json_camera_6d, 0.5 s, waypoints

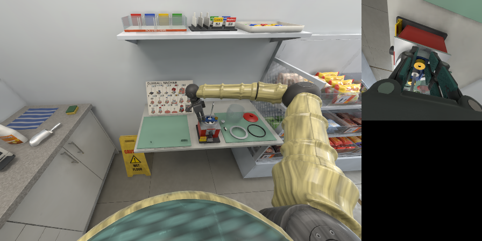R 148 -20 869, 34 66 66, -7 -69 72, 27. Base. Head -14 44. Camera 759, 0 -72 -69
{"arm": {"position": [0.148, -0.020, 0.869], "rotation": [-0.937, 0.292, 0.194, -0.066, -0.689, 0.722], "gripper": 0.027}, "base": [0.000, 0.000, 0.000], "head": [-0.242, 0.768]}

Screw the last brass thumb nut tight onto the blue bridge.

{"arm": {"position": [0.151, -0.009, 0.858], "rotation": [-0.679, 0.677, -0.284, -0.705, -0.493, 0.510], "gripper": 0.019}, "base": [0.000, 0.000, 0.001], "head": [-0.242, 0.768]}
